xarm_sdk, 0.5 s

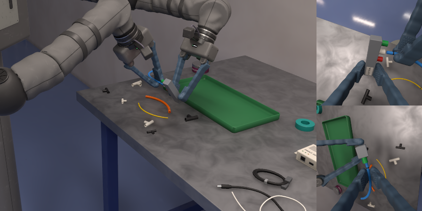R 570 15 995, 33 44 -83, -50 -67 -55, 5. L 636 20 959, -27 -47 -84, -87 50 0, 18. Camera 869 -1079 1446, -23 88 -42, 96 27 3
right.set_servo_cartesian([569.5, 15.2, 994.9, -146.6, -0.2, -37.1])
right.set_gripper_position(32)
left.set_servo_cartesian([635.9, 19.7, 959.3, 179.9, -32.8, -119.8])
left.set_gripper_position(126)

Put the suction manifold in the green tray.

right.set_servo_cartesian([577.5, 10.5, 994.8, -146.9, 0.3, -37.1])
right.set_gripper_position(0)
left.set_servo_cartesian([636.0, 19.9, 959.5, 179.9, -32.8, -119.8])
left.set_gripper_position(0)
